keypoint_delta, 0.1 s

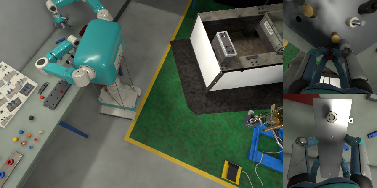R -736 1159 1185, 1 100 0, -84 1 -55, 53, tips 0 -34 122, 34 0 122, 0 32 122, -31 0 122. L -536 1230 892, 1 100 0, -92 1 40, 10, tips 0 11 122, 12 0 122, 0 -12 122, -12 0 122. Base. Camera 1298, -1 92 40, 100 1 0

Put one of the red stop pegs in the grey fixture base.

R500500500488499492513499508t500505499i494497499m503498500r501497500 L500505499510501497491501505t500488494i482500490m500518490r518500490 B500500500
